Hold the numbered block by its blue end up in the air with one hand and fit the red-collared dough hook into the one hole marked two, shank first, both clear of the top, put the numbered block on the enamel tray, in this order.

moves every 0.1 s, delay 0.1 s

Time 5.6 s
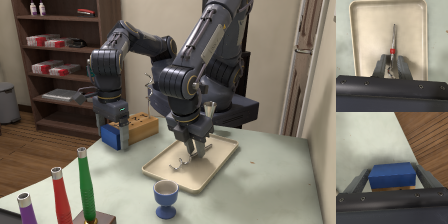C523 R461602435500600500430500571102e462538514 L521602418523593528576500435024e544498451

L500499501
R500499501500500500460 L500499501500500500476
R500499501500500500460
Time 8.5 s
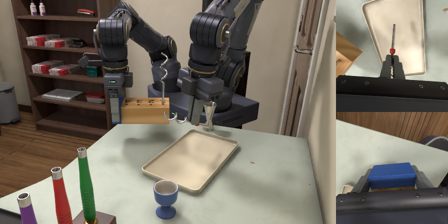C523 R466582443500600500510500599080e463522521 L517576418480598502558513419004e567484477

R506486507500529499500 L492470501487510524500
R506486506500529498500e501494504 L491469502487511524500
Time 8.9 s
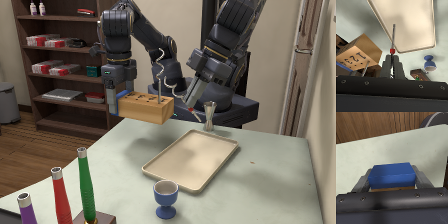C523 R469577445501600500551499586080e464518523 L512563418447584489540514409005e575483490

R507487505499528499500 L473459510487510524500
R507486505499528499500 L465455513487511524500
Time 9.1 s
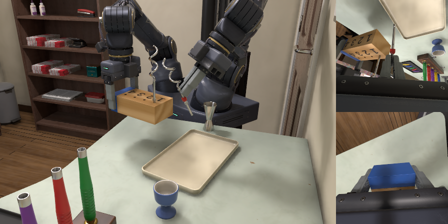C523 R470575446500600500567500574080e465516524 L507555420433573486531511406005e578483494

R506487506499525499500 L461454514487510523500
R505488505499521499500 L461458514489509521500
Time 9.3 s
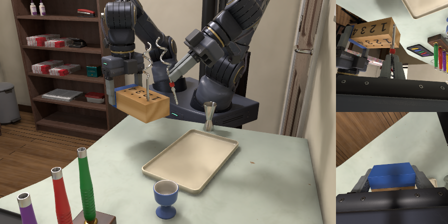C523 R471573447500600500580500560080e466514525 L499546422421560486523506403005e580484496

R504490503499516499500 L462466511491507517500
R502493502499510499500 L466478507494505511500
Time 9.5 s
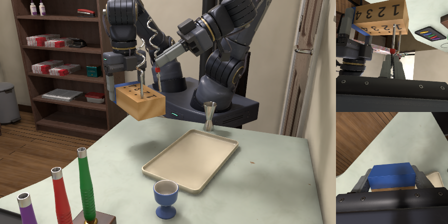C523 R472571447501600500587499549080e467513526 L491538424413548486517502401005e582484495

R501495502499505500500 L470490503497503507500
R501496502499502500500 L476498501
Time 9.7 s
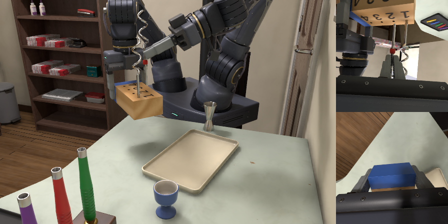C523 R472571447501600500589499545080e467513526 L484536425411543487514500401005e580484492

R501497501 L482503500
R500497501498501499500 L488505501
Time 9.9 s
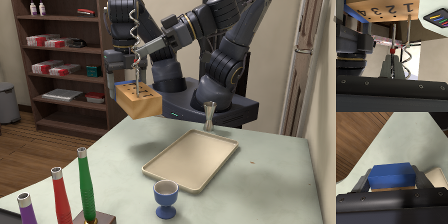C523 R472570447500600500589500545080e467512526 L480536424410542487514501401005e578484490

R500498501 L494505501
L498504502499500500500
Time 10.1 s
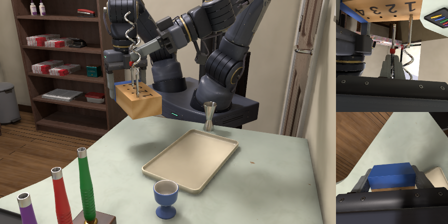C523 R472570447501600500590500544080e467512526 L479538424410542487514500401005e577484488

L500502501
R501497501499500500500 L500501501
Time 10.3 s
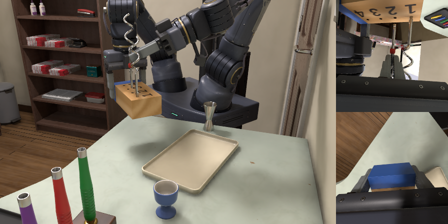C523 R472570447501600500590499544080e467512526 L478539424410542487514500401005e577484488

hold
hold
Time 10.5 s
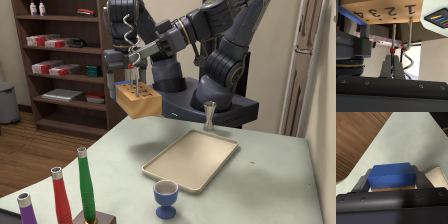C523 R473570447500600500590500544080e467512526 L478539424410542487514500401005e577484488

R500498501 L501499502
hold
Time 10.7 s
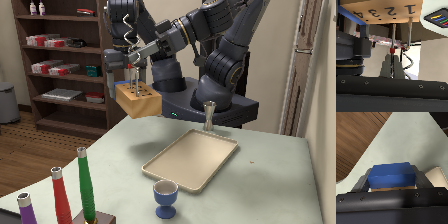C523 R472570447500600500590500544080e467512526 L478539424410542487514500401005e577484488

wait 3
L501501502
L501503502
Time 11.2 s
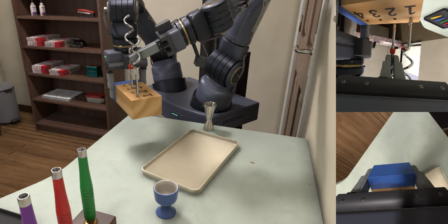C523 R472570447500600500590500544080e467512526 L478539424410542487514500401005e577484488

L502504502
L501503502
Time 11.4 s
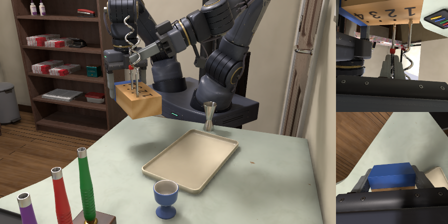C523 R472570447500600500590500544080e467512526 L479540424410542487514500401005e577484488

L501503502
L500503502
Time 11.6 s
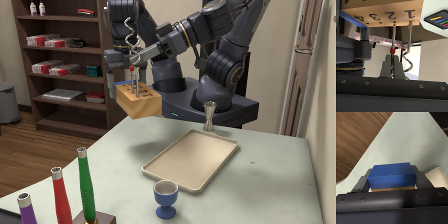C523 R472570447500600500590500544080e467512526 L479541424410542487514500401005e577484488

L500502502
L500501501
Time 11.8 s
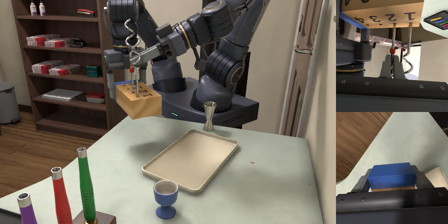C523 R472570447500600500590500544080e467512526 L479542424410542487514500401005e576484488

L501501501
hold
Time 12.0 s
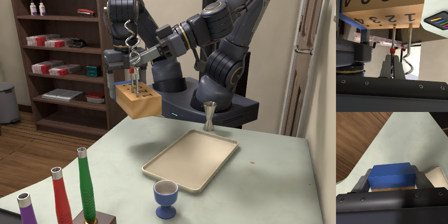C523 R472570447500600500590500544080e467512526 L479542424410542487514500401005e576484487

hold
hold
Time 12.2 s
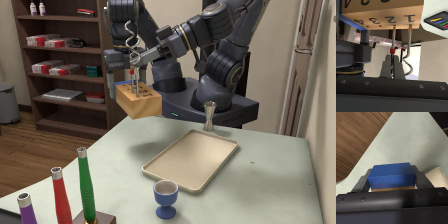C523 R472570447500600500590500544080e467512526 L479542424410542487514500401005e576484487

hold
L500500501500500500500
L500502501501500500500
L500504501
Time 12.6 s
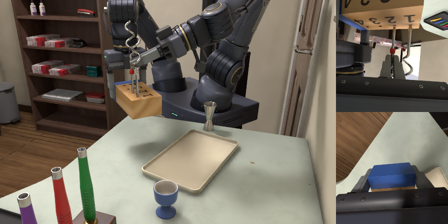C523 R472570447500600500590500544080e467512526 L479543424410542487514500401005e576484487

L501507502
L501509502
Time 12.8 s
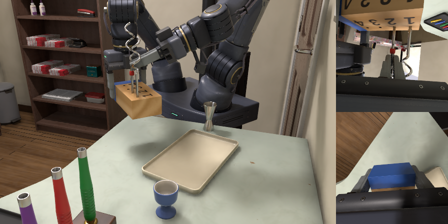C523 R472570447500600500590500544080e467512526 L479544424410542487514501401005e575484486

L500510502
L500510501
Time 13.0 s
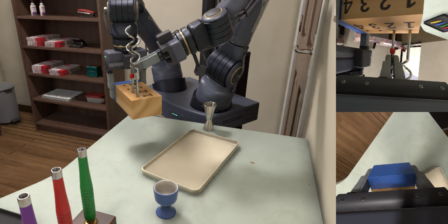C523 R472570447500600500590500544080e467512526 L479546424410542487514501401005e574484485

L501509501
L501507502
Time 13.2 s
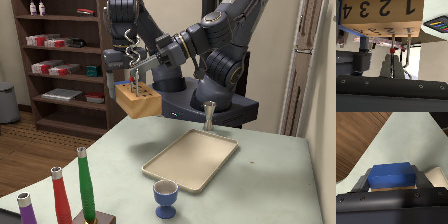C523 R472570447500600500590500544080e467512526 L479548424410542487514501401005e573484484

L500505502
L500503502
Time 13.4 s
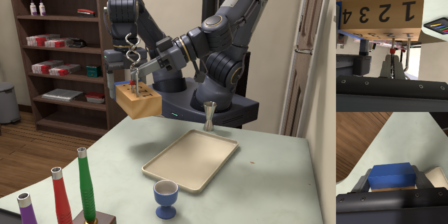C523 R472570447500600500590500544080e467512526 L479550424410542487514501401005e573484484

hold
hold
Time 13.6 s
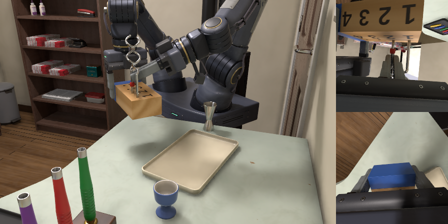C523 R472571448500600500590500544080e467512526 L479551424410542487514501401005e573484484

hold
L500499501500500500517
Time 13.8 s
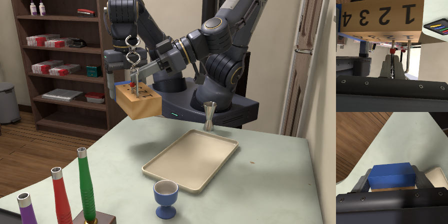C523 R472571448500600500590500544080e467512526 L479551424410542487514501401005e573484484

hold
hold
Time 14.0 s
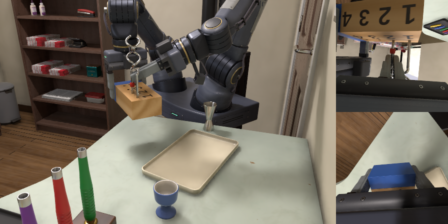C523 R472570447500600500590500544080e467512526 L479551424410542488514501401005e572484484

hold
hold
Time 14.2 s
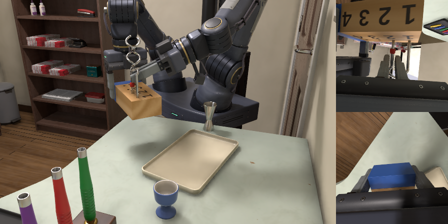C523 R472570447500600500590500544080e467512526 L479551424410542488514501401022e572484484

hold
L502499502
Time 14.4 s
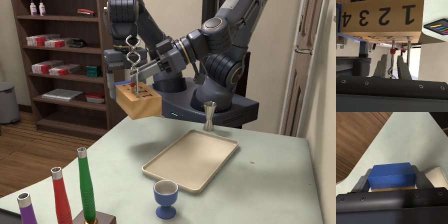C523 R472570447500600500590500544080e467512526 L479551424410542488514501401022e572484484

L505499502
L510498502
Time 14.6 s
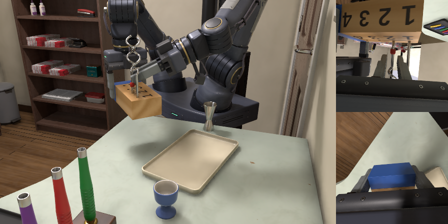C523 R472570447500600500590500544080e467512526 L480551424410542488514501401022e573484484

L516497502
R504498500498501500500 L522495499
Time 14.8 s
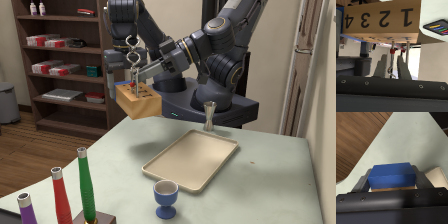C523 R472570447500600500590500544080e467512526 L483550424410542487514501401022e574484486

R509500499498504500500 L527492493
R518503497499508499500 L531490487
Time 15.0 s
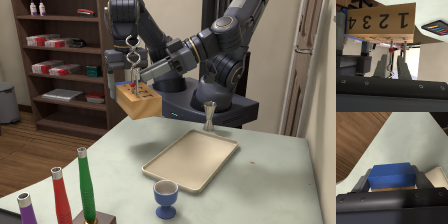C523 R474571447500600499591500542080e468512526 L488549423410542487514501401022e576484488

R528506495499513499500 L534488481
R537509493498518500500 L534485479500500500540
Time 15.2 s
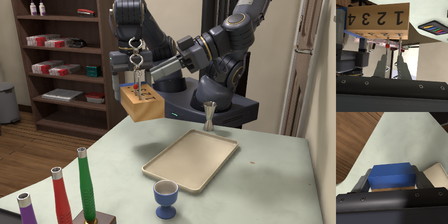C523 R479573446500600500594500533080e471512524 L495547419410542487514501401022e576484489

R544511492498521500500 L533483479500500500540
R548512492498522499500 L529479480500500500540
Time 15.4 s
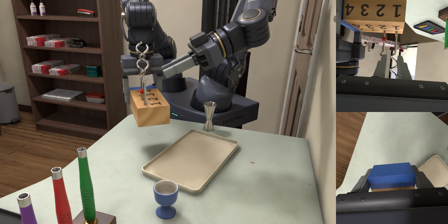C523 R488575444500600500598500518080e476513522 L502543414410542487514501401029e576483489

R550512490498523499500 L523473482500500500540
R549512491498524499500 L516467486500500500540
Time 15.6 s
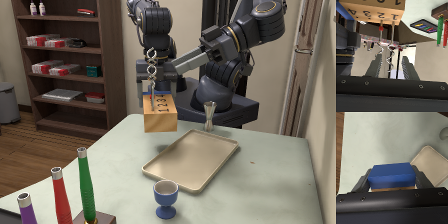C523 R499578442500600499600500502080e482514519 L507538410410543488514501401057e575483489

R548512491498524500500 L511461489500500500540
R547511491498524500500 L508457490499500500538
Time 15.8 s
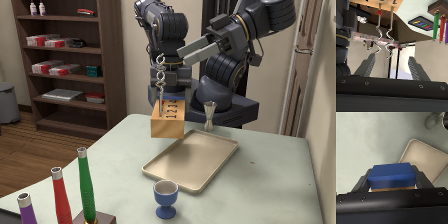C523 R509582440500600499599500483080e489517517 L510531407410543488514501401086e575483489

R546511491498523500500 L506457491
R543513492498522499500 L505458492
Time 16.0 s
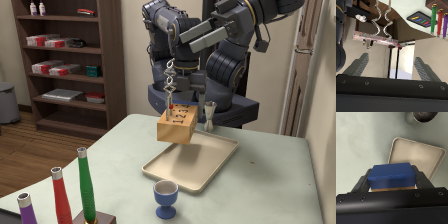C523 R519584438500600499594500467080e496521514 L512522405411543487514501401110e576483489

R536515493498518500500 L504463493
R527516495499514500500 L503470495
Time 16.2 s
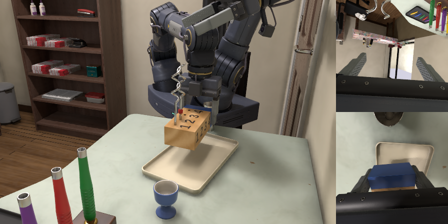C523 R527588437500600499589499454080e502525512 L513514403411543487514501401110e575483489

R518515497499509500500 L503480497
R509512499498505500500 L502488499
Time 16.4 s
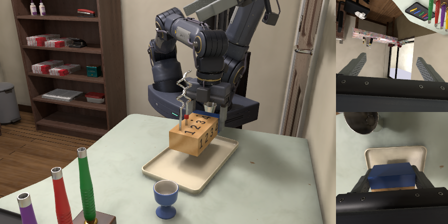C523 R531592436500600499585499447080e505528511 L513509402411543487514501401110e575483488

R503508500498502501500
R501504501
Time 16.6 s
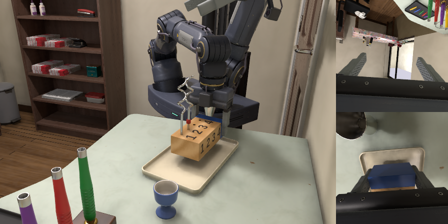C523 R532594436501600499584499446080e505529511 L513508402410543487514501401110e574483488

L500499502
hold
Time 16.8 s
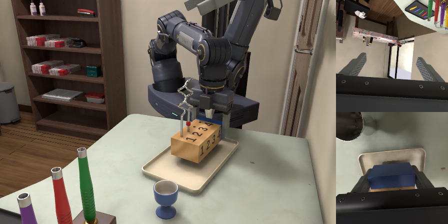C523 R532595436500600499584499446080e506529510 L513508402410543487514501401110e574483488

hold
R499497500499500502500
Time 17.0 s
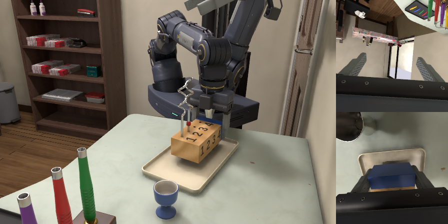C523 R532595436500600499584499446080e505529510 L513508402410543487514501401110e574483488

R500498500
R500502501
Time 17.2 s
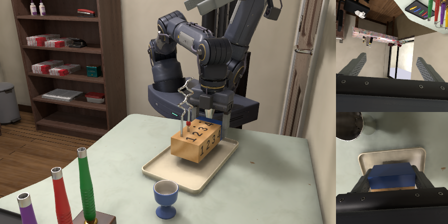C523 R532595436499600499584500446080e506530510 L513508402410543487514501401110e575483488

R499506500
R499510500498500502500
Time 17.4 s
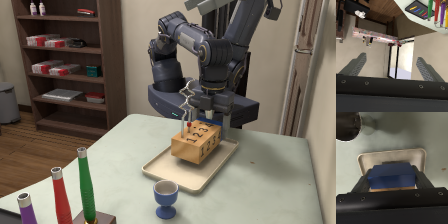C523 R532597436499600499584500446080e506530510 L513508402410543487514501401110e575483488

R499511500
R500508500
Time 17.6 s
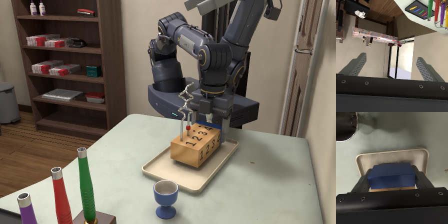C523 R532600435498600498584501446080e506531510 L513508402410543487514501401110e575483488

R499505500500500500524
R500502500
